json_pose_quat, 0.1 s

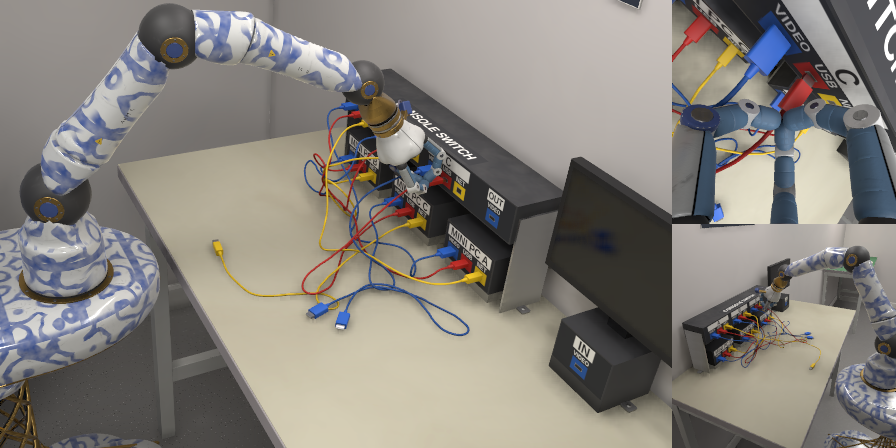R 687 -169 173, 55 -13 -83, 20 -94 28, 1, tips 0 -12 133, 9 3 132, -4 3 134. Base. Camera -131 -1223 909, 43 72 -53, 88 -47 7
{"arm": {"position": [0.687, -0.169, 0.173], "rotation": [0.109, 0.945, 0.139, 0.275], "gripper": 0.001, "thumb": [0.000, -0.012, 0.133], "index": [0.009, 0.003, 0.132], "middle": [-0.004, 0.003, 0.134]}, "base": [0.000, 0.000, 0.000]}

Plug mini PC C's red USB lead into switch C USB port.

{"arm": {"position": [0.692, -0.170, 0.173], "rotation": [0.101, 0.947, 0.132, 0.276], "gripper": 0.000, "thumb": [0.000, -0.004, 0.127], "index": [0.000, 0.000, 0.126], "middle": [0.008, -0.004, 0.124]}}
